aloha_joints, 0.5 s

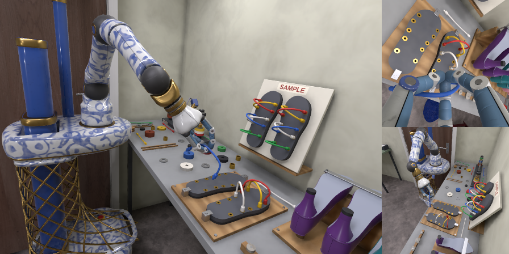R joints 88 40 11 80 41 47 -23, 300 -586 207, 63 -20 -75, 2 -96 27, 0, tips 0 -8 146, 7 3 145, -7 3 146. Torso joints 533. Base. Camera -63 -1070 451, 50 82 -29, 86 -49 9
[1.544, 0.704, 0.197, 1.404, 0.717, 0.821, -0.403, 0.00, 0.000, -0.008, 0.146, 0.007, 0.003, 0.145, -0.007, 0.003, 0.146, 0.533, 0.000, 0.000, 0.000]

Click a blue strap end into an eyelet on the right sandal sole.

[1.502, 0.695, 0.194, 1.362, 0.564, 1.131, -0.432, 0.02, 0.000, -0.010, 0.147, 0.008, 0.005, 0.146, -0.008, 0.004, 0.147, 0.533, 0.000, 0.000, 0.000]
